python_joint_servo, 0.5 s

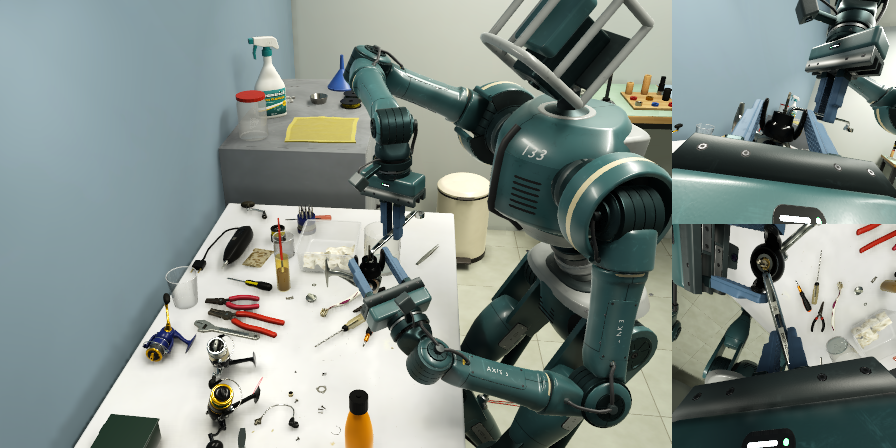R joints 114 14 -96 102 -65 85 44, 365 11 1027, -3 1 -100, 66 -75 -2, 12. L joints 6 17 -9 108 -53 56 -76, 426 71 1008, 23 -87 43, -97 -21 9, 56. Torso joints 353. Base. Camera 691 967 1609, -19 -85 -49, -97 23 -2
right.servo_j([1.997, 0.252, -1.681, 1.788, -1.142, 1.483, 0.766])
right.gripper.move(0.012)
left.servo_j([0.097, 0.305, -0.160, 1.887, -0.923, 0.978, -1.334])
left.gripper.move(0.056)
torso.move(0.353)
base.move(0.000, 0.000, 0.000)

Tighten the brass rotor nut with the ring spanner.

right.servo_j([1.989, 0.257, -1.671, 1.731, -1.141, 1.546, 0.507])
right.gripper.move(0.000)
left.servo_j([0.096, 0.305, -0.159, 1.887, -0.921, 0.979, -1.334])
left.gripper.move(0.046)
